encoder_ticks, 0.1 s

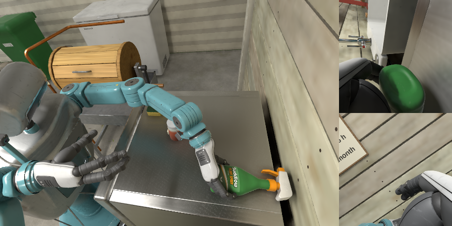R joints 103 37 -33 139 45 -93 134, 531 -87 282, 49 85 -18, 87 -49 8, 96, tips 15 -12 123, 21 106 124, 4 106 125. L joints 117 4 -81 45 92 -48 -59, 797 -23 42, 64 5 -77, -7 100 0, 73, tips 17 -5 124, 22 -93 125, 4 -93 126. Torso joints 81. Camera 764 -279 599, -25 66 -71, 97 19 -16
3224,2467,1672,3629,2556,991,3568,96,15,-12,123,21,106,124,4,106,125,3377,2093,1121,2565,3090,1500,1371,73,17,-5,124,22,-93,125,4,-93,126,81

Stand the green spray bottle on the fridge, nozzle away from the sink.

3224,2467,1672,3630,2555,991,3568,96,15,-12,123,21,106,124,4,106,125,3382,2099,1121,2577,3087,1498,1380,59,17,-35,121,20,-72,125,4,-83,125,81
